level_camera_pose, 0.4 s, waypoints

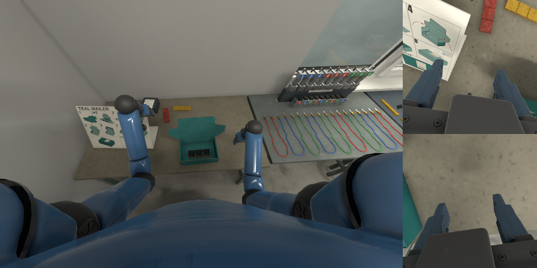R 246 739 405, -1 98 20, 100 0 10, 64. L -303 566 475, -9 87 49, 98 -3 22, 74. Base. Camera 858, 0 85 53, 100 0 0
R562685351499598520600500510064 L424641369491587549598497522074 B500500500

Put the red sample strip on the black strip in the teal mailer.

R562685352498598519600500510064 L425642370491587549598498522074 B555466500
